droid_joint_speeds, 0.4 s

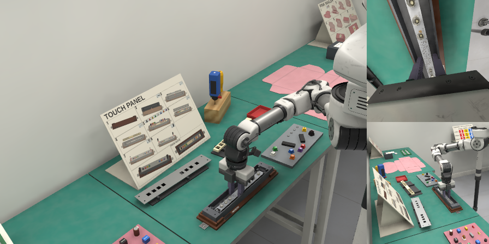R joints 55 78 -106 136 -110 87 172, 549 83 25, 0 0 -100, -100 0 0, 26. Torso joints 678. Base. Camera -48 893 919, 61 -60 -52, -73 -69 -6

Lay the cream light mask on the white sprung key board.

[0.08, 0.09, 0.23, 0.02, 0.23, 0.10, -0.10, 0.77, -0.004, 0.000, 0.000, 0.000]
